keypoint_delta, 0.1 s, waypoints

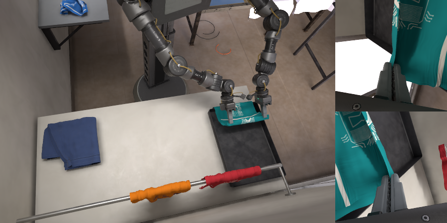R 437 1134 449, 26 61 -75, -2 -78 -63, 2. L 641 1134 490, 26 60 -76, 1 78 63, 2. Base. Camera 2089, 6 91 40, 100 -7 0

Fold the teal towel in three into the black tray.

R502512486501503503501496498 L502512486501496497501503502 B500500500
